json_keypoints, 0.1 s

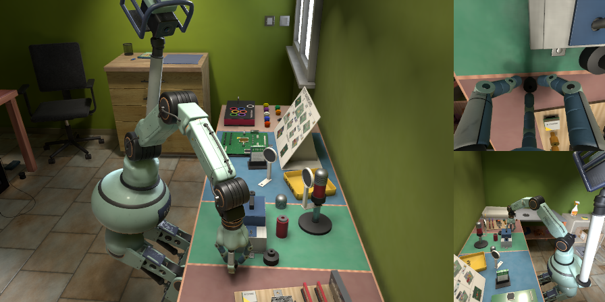R 410 -406 29, 1 2 -100, 91 -42 0, 31, tips 0 -23 146, 21 12 146, -20 12 146. Base. Camera 557 -1151 820, -19 86 -48, 98 20 -2
{"arm": {"points": [408.8, -408.0, 149.2, 386.5, -395.2, 29.3, 432.7, -416.8, 29.2], "thumb": [0.0, -23.2, 146.1], "index": [20.6, 11.9, 146.4], "middle": [-20.4, 11.6, 146.0]}, "base": [0.0, 0.0, 0.000]}

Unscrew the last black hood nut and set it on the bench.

{"arm": {"points": [408.8, -408.0, 164.3, 386.2, -394.6, 44.3, 433.0, -417.5, 44.2], "thumb": [0.0, -23.3, 146.2], "index": [20.6, 12.0, 146.3], "middle": [-21.1, 11.7, 146.8]}, "base": [0.0, 0.2, 0.000]}
